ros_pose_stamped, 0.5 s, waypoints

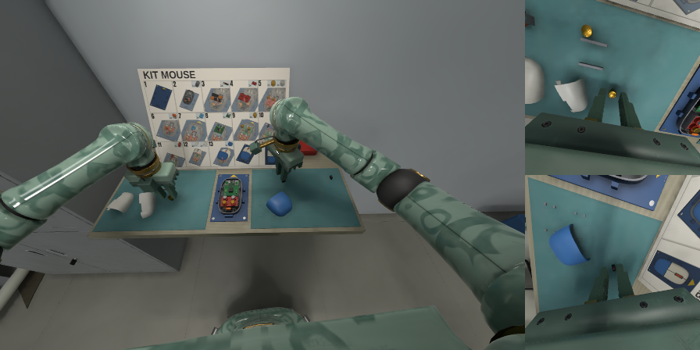R 519 -108 51, 0 0 -100, 91 40 0, 16. L 491 250 31, 0 0 -100, -8 -100 0, 24. Base. Head -6 51. Camera 167 -8 486, 63 -7 -77, -11 -99 0
right_pose: {position: {x: 0.5187, y: -0.1075, z: 0.0512}, orientation: {x: -0.546, y: -0.838, z: -0.001, w: 0.000}}
right_gripper: {position: 0.0159}
left_pose: {position: {x: 0.4911, y: 0.2495, z: 0.0305}, orientation: {x: 0.999, y: -0.042, z: 0.002, w: 0.000}}
left_gripper: {position: 0.0239}
base: {forward: 0.0000, left: 0.0000, turn_left: 0.000}
head: {pan: -0.106, tilt: 0.885}

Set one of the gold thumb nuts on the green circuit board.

right_pose: {position: {x: 0.5188, y: -0.1078, z: 0.0507}, orientation: {x: -0.550, y: -0.835, z: -0.001, w: 0.001}}
left_pose: {position: {x: 0.4910, y: 0.2488, z: 0.0245}, orientation: {x: 0.999, y: -0.043, z: 0.000, w: -0.001}}
base: {forward: 0.0004, left: 0.0004, turn_left: -0.001}
